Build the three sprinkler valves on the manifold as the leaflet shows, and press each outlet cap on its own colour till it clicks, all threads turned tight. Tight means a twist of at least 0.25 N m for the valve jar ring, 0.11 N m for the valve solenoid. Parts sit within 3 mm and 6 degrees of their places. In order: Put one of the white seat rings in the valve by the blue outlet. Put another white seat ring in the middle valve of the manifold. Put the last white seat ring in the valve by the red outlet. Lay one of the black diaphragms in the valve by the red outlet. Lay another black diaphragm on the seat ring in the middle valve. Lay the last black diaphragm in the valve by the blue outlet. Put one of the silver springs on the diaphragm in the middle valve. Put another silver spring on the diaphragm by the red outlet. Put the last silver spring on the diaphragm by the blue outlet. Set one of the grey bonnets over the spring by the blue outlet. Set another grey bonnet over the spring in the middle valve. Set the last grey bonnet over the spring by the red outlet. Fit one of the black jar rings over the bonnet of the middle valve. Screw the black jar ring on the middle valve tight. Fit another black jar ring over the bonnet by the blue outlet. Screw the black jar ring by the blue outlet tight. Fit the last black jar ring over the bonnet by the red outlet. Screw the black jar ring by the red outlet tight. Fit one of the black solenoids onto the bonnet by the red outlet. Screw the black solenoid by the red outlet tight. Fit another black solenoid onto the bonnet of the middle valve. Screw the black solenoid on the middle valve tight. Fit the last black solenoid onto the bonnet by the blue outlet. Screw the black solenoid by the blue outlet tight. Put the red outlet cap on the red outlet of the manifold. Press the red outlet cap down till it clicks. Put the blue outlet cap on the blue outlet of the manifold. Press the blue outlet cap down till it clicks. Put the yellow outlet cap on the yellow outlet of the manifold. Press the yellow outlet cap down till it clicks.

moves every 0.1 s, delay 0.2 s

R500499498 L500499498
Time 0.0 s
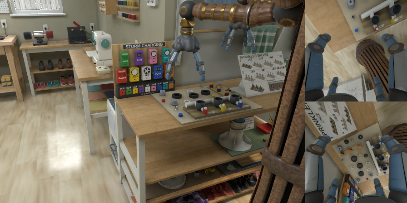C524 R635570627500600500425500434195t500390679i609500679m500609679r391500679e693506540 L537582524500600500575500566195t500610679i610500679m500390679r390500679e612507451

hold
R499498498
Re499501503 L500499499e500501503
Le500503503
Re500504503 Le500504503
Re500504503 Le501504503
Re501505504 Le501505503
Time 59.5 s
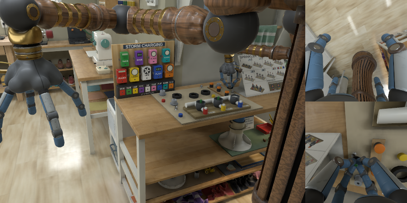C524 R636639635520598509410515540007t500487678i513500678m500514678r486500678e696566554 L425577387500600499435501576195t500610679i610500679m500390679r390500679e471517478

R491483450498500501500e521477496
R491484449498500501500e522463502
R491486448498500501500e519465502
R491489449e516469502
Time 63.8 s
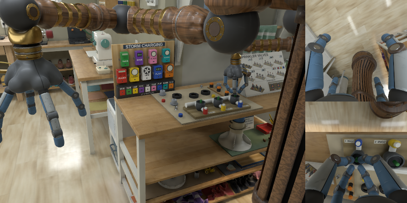C524 R626630585516599506409512540024t500478678i521500678m500521678r478500679e714548547 L425577387500600500435501576195t500610679i610500679m500390679r390500679e471517478

R480504548500503502500e471500526
R479505549500503503500e470503524
R479506548500503503500e468504523
R480506548501503503500e466505522
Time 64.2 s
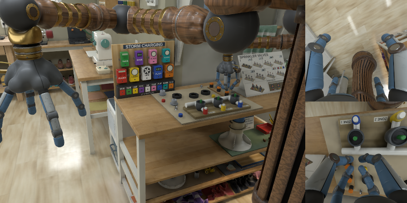C524 R618631604513599503411510544028t500476678i524500679m500524678r476500679e705548556 L425577387500600499435501576195t500610679i610500679m500390679r390500679e471517478

R479506548501503503500e465502522
R480507549501503503500
R480507549501503502500
R480508548501503502500
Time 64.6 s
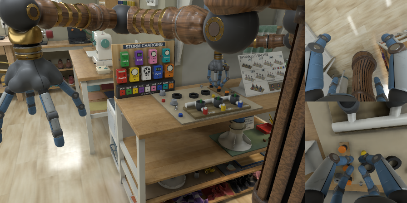C524 R609634626509600501413507548028t500476678i524500679m500524678r476500679e690549566 L425577387500600499435501576195t500610679i610500679m500390679r390500679e471517478

R479508548501503503500e454500519
R479508549501503503500e449498518
R482507544502503502500e449499515
R485506536502503502500e455500510
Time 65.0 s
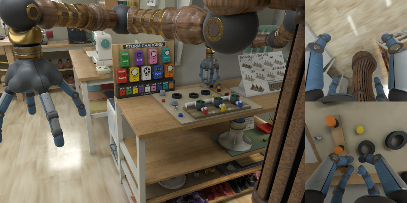C524 R599638648505600499415505552028t500476678i524500679m500524678r476500679e671550575 L425577387500600499435501576195t500610679i610500679m500390679r390500679e471517478

R489505527502503503500e463500507
R493503517502503502500
R497501510502502501500
R499500505501501501500
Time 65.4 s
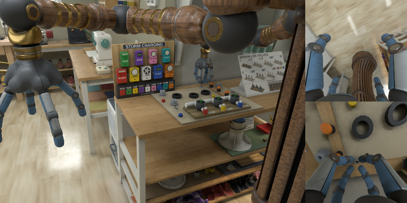C524 R593641663501600499417502556028t500476678i524500679m500524678r476500679e652549580 L425577387500600499435501576195t500610679i610500679m500390679r390500679e471517478

R499499502
hold
hold
hold
